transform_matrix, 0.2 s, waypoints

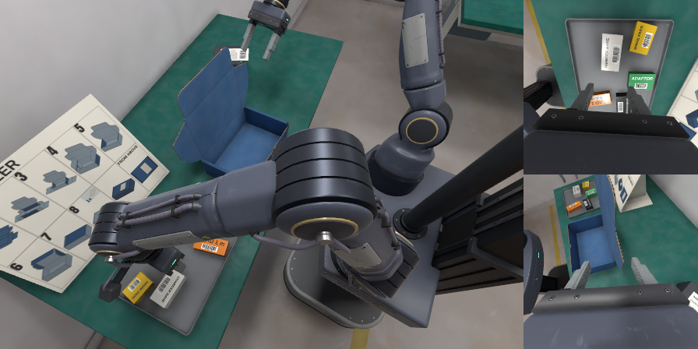R 574 -183 243, 7 72 -69, 99 -15 -5, 75. L 453 413 116, 1 0 -100, 100 3 1, 62. Base. Camera 201 404 711, 26 -43 -87, -86 -51 -1
right matrix: 0.139 0.988 0.071 0.574 0.676 -0.147 0.722 -0.183 0.723 -0.053 -0.688 0.243; gripper: 0.075
left matrix: -0.030 1.000 0.006 0.453 1.000 0.030 0.001 0.413 0.001 0.006 -1.000 0.116; gripper: 0.062
base: 0.000 0.000 0.000

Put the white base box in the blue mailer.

right matrix: -0.002 1.000 -0.004 0.587 0.644 0.004 0.765 -0.181 0.765 -0.001 -0.644 0.269
left matrix: -0.040 0.999 0.001 0.449 0.999 0.040 0.000 0.451 0.000 0.001 -1.000 0.102
